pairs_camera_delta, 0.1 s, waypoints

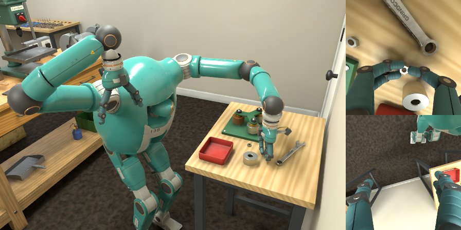R -168 -15 903, 5 86 50, 68 -40 62, 126, tips 0 -75 146, 12 74 147, -12 74 147. L 379 167 1139, 5 86 51, -6 51 -86, 8, tips 0 17 130, 12 -6 130, -12 -11 130. Base. Camera 1591, -5 -86 -50

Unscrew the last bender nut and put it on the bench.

R: position x=-1 y=+0 z=+0 rotation rx=+0.0 ry=-0.1 rz=+0.1 | L: position x=+2 y=+4 z=+4 rotation rx=+0.1 ry=-0.5 rz=-0.2 grip=-8 thumb thumb_x=+0 thumb_y=-3 thumb_z=-2 index index_x=+0 index_y=+1 index_z=-1 middle middle_x=+0 middle_y=+5 middle_z=-3 | base forward=+0 left=+0 turn_left=+0.0
